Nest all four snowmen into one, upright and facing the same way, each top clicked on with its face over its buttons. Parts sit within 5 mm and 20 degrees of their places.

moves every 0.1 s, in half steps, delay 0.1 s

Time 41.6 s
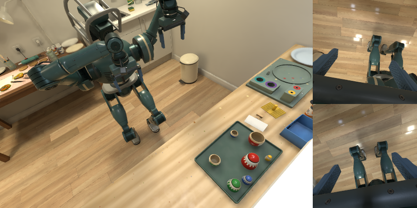C548 R450613383500600501413500451110e379569360 L507591433501600500413501451110e506557505

hold
B503501498
B510503493
B521507486
B531510479
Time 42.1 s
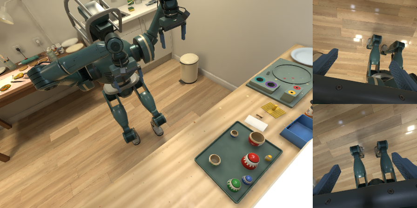C548 R450613381500600500412500452110e379569359 L509591430501600499412501452110e507557503

B541513473
B549514468
B556516463
B561518460
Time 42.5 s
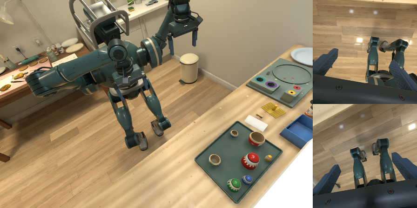C548 R457613364500600500409500459110e384569349 L519591408501600499409501459110e522557484

B564519458
B566519456
B565518456
B564518457
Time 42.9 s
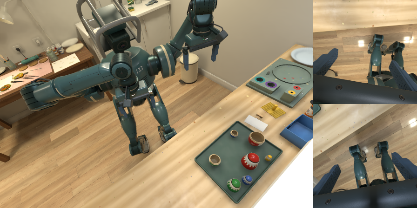C548 R465613338500600501404500471110e390569333 L532591374501600500404501471110e544557449

B560518461
B555516464
B548514468
B539512473
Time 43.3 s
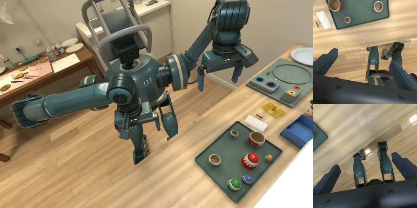C548 R469613315500600501402500481110e394569316 L539592344501600500402501481110e561557413

B530510479
B520506486
B510503493
hold
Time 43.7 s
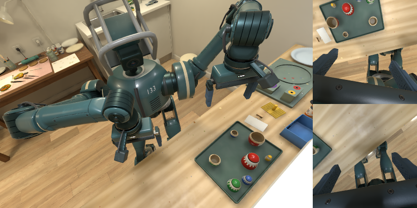C548 R469613301500600501401500488110e395569307 L542592325501600500401501488110e568557393

hold
hold
hold
L506510496500494500460
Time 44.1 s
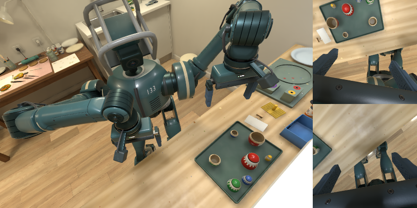C548 R469613302500600501401500488110e395569307 L542591325501600499401501488110e568557393

L515522495500486500460
L528542490502476501460
L541558484501466503460
L554574478499454502460
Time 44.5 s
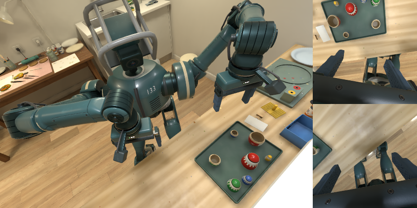C548 R469613301500600501401500488110e395569307 L545596324501600500402501478086e569558393

L561586477500446500460e520520499
L567594473501440498463e515516495
L574600471501434498500e516516487
L579602469500432500500e516516481
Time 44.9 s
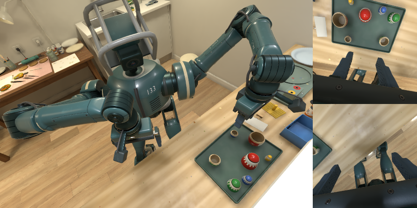C548 R469613301500600501401500488110e395569307 L559616318500600500421500439046e574563392

L579600469500430500500
L577594468499432497500
L577590468499432497500
L575580470498436499500
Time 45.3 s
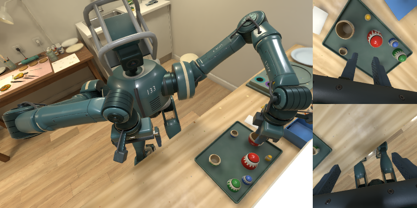C548 R469613301500600501401500488110e395569307 L574635313500600501455500411031e577566386

L567572473500442500500
L556564477501450498500
L547560480499458497500
L535546484498470499500
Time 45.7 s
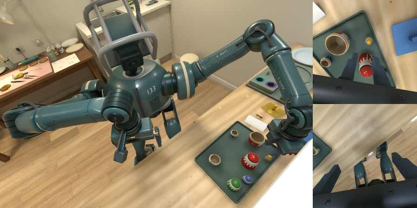C548 R469613301500600501401500488110e395569307 L589653307500600501500501400031e580571377

L523532490498482499500
L510516496498492499500
Le496496494
L500500500500500500500
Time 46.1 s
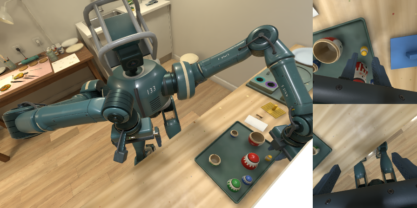C548 R469613301500600501401500488110e395569307 L593659305500600500512500401031e582574373

hold
hold
L498508499500496500500
L497520501500490500500
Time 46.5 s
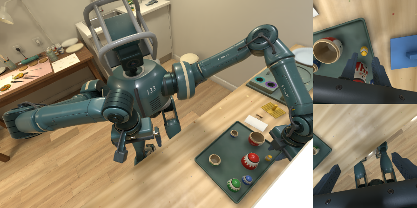C548 R469613301500600501401500488110e395569307 L593659305500600500512500401031e581573373

L499532502500484500500
L499538502500480500500
L499534502500480500500
L499526502500486500500
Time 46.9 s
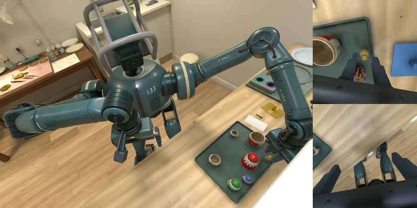C548 R469613301500600501401500488110e395569307 L593665306500600500524500403031e582574371

L500514500500492500500
hold
hold
hold
L500500500500500500480
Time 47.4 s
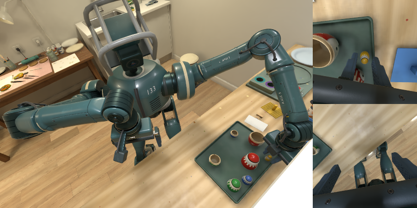C548 R469613301500600501401500488110e395569307 L593668306500600500529500404031e582575369

hold
hold
hold
hold
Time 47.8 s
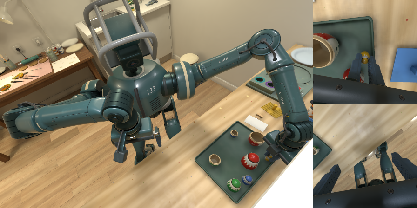C548 R469613301500600501401500488110e395569307 L593668306500600500529500404015e582575369

hold
L500500500500500500495
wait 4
L497486501500504500500
L492470503500508500500
L480452512500524500500
L466446521500542500500
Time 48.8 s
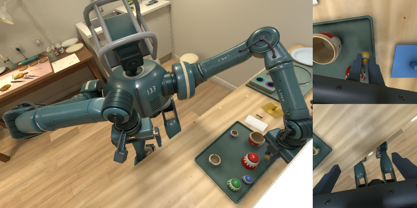C548 R469613301500600501401500488110e395569307 L592664306500600500525500403015e582574371

L451454530500560500500
L444468542500574500500e497488551
L442484552500584500500
L446494560500590500500
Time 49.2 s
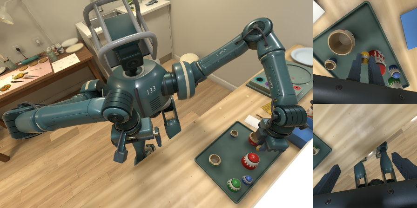C548 R469613301500600501401500488110e395569307 L583656312500600500485500401015e581570381

L449500568502592501500
L459500570502588501500e497510566
L469502567501580503500e490504563
L477504562502570501500
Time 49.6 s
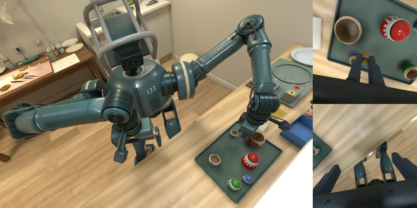C548 R469613301500600501401500488110e395569307 L572655326500600499428500431015e581573395

L486506546500552500500
L492508531500532500500
L498506516500516500500
hold
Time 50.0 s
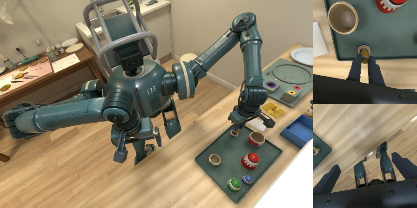C548 R469613301500600501401500488110e395569307 L569656336500600500406500465015e579573405

hold
hold
L500506500
L500514500
L500524500
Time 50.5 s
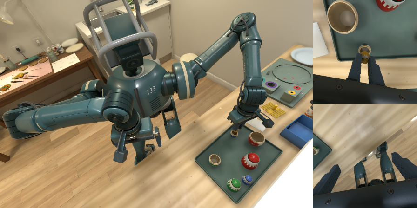C548 R469613301500600501401500488110e395569307 L569657337500600500406500466015e578573406

L500530500
L500534500
L500532500
L500526500
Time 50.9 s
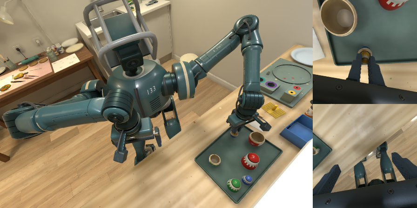C548 R469613301500600501401500488110e395569307 L569664337500600500406500466015e580575403

L500518500
hold
L500502500500500500513
hold
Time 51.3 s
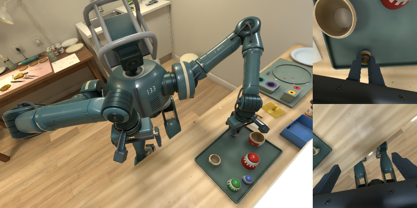C548 R469613301500600501401500488110e395569307 L569667336500600500406500466015e582576402

hold
hold
hold
hold
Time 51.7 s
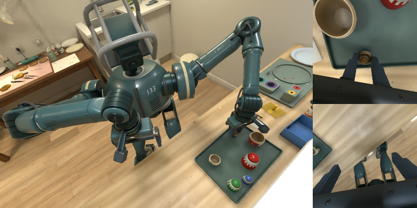C548 R469613301500600501401500488110e395569307 L569667336500600500406500466028e582576402

L500486500502500501513
L499470497
L498450488500494500500e488484508
L498440473500488500500e492484499
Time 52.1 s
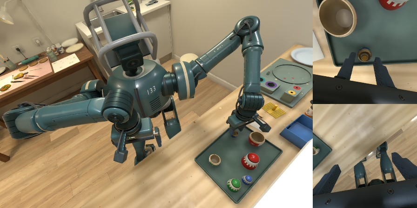C548 R469613301500600501401500488110e395569307 L569663336500600500406500466041e581576402

L498444452500480500500e505494472
L495460431500470500500e516502444
L494478412500460500500e516502416
L493492400500456500500e506494399
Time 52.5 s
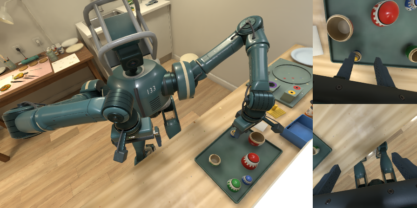C548 R469613301500600501401500488110e395569307 L568652325500600500414500449041e582574397

L492500396500454500500e490482390
L492502391500452500500e475474389
L492504396498454499500
L491506404498458499500
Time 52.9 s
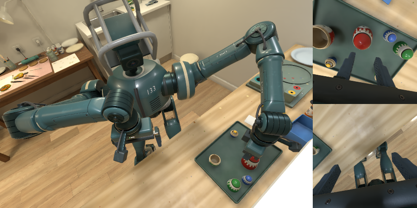C548 R469613301500600500401500488110e395569307 L567652302500600501436501423041e580571374

L494520418498464499500
L496532436498472499500e490520438
L498536462498484499500e502526462
L502530484498492499500
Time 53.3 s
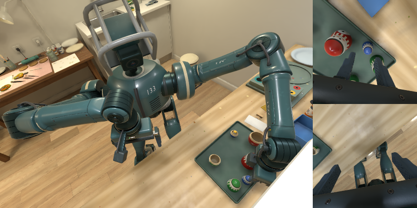C548 R469613301500600501401500488110e395569307 L565656287500600501456501410041e575571356

L502518494
hold
hold
hold
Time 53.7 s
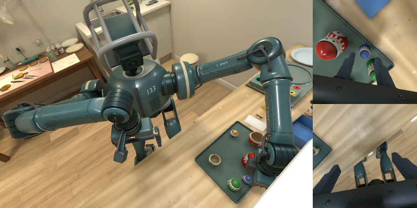C548 R469613301500600501401500488110e395569307 L565660286500600500458500409041e575573353

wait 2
L499510502
L497522501
L497536501
L497542501
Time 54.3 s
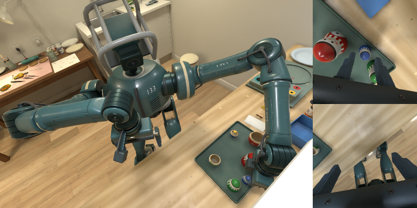C548 R469613301500600501401500488110e395569307 L565663286500600500457500410041e575574352

L497538501
L497528501
L500514500
hold
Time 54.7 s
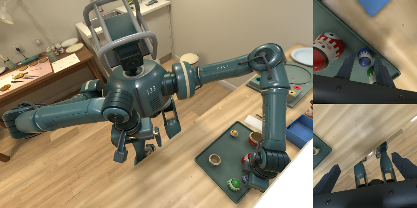C548 R469613301500600501401500488110e395569307 L565670286500600500457500410041e576577350

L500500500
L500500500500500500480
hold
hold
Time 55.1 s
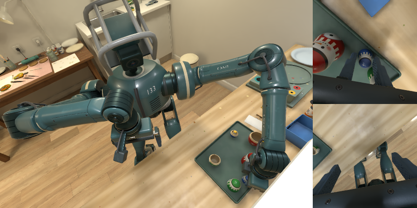C548 R469613301500600501401500488110e395569307 L565670286500600500457500410030e576577349

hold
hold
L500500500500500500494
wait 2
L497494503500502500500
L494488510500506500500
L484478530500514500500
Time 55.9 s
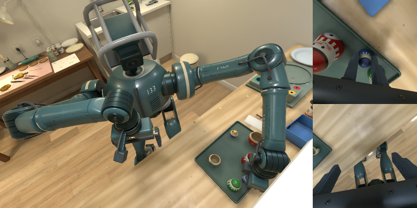C548 R469613301500600501401500488110e395569307 L564670286500600500457500410025e576577350

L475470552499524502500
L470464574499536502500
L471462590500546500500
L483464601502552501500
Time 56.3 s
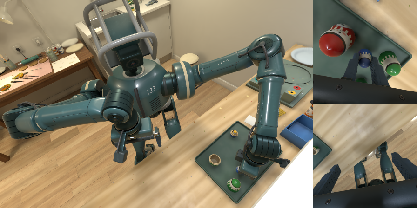C548 R469613301500600501401500488110e395569307 L560664296500600499442499419026e579574360

L496468606502556501500e533520612
L512478600502554501500e521520610
L526486592503550499500e509516607
L538494584503546499500e497510600
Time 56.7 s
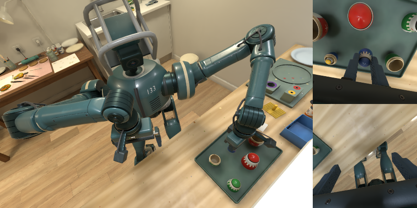C548 R469613301500600501401500488110e395569307 L558657317500600499415499447025e585576384

L544498578502542501500e483496592
L542500562500534500500
L535500542501522498500
L523500524503512499500
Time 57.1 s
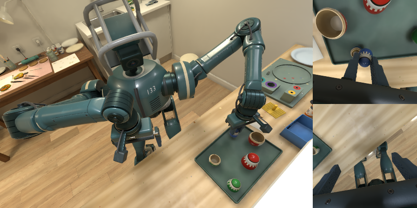C548 R469613301500600501401500488110e395569307 L565656332499600499404499472025e582577403

hold
hold
hold
L502506501501502496500
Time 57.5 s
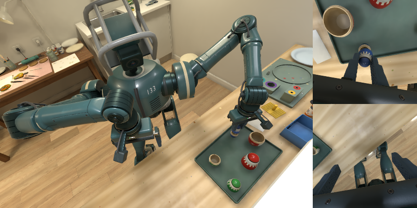C548 R469613301500600501401500488110e395569307 L569656336500600500402500480025e580576406

L502510501503504493500
L500514500503504493500
L500516500501504492500
L500516500500504496500
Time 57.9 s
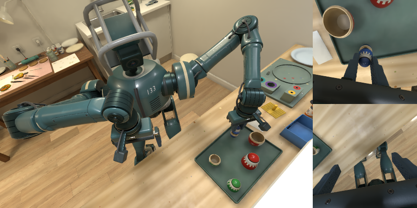C548 R469613301500600501401500488110e395569307 L569658336504600502402504482025e581576404

L500512500501504498500
L500508500
hold
hold
